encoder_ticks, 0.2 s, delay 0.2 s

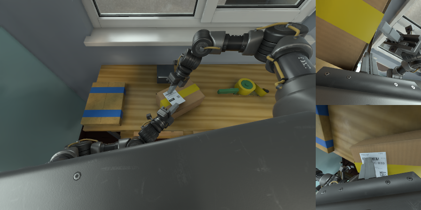R joints 80 37 -98 103 -60 7 -44, 470 -153 126, -14 40 -90, 29 -86 -43, 0. L joints 24 11 -94 102 37 -19 -57, 376 -164 124, 59 -80 -8, 25 8 96, 0. Torso joints 795. Base. Camera 113 -13 691, 45 -9 -89, -19 -98 0
2955,2466,938,3215,1363,2122,1545,0,2317,2170,978,3209,2468,1833,1398,0,795,0,0,2048

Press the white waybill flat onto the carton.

2942,2463,934,3200,1372,2116,1531,0,2317,2169,978,3208,2468,1833,1399,12,795,0,0,2048
